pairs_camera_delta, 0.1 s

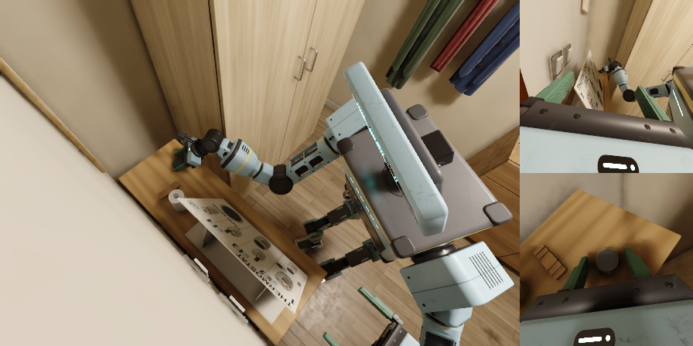R -342 -46 1036, -79 36 49, -10 -87 48, 64. L 182 295 518, -69 -62 38, 72 -60 34, 110. Base. Camera 921, 6 -49 -87

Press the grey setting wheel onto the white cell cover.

R: position x=-1 y=+0 z=+1 | L: position x=+0 y=+0 z=+0
